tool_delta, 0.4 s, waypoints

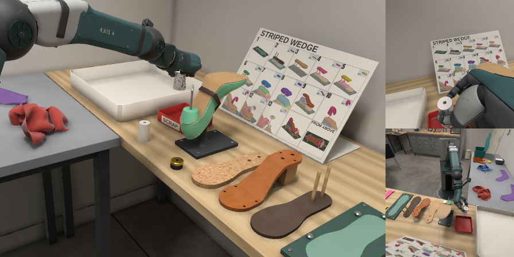R -5 355 1080, -15 66 74, 98 0 20, 15, tips 15 24 124, 15 65 126, 7 45 63. Camera 1326, 3 44 90, 100 -8 0

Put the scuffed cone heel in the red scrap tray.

R476516574502500498485t502515496i502483494m500500500
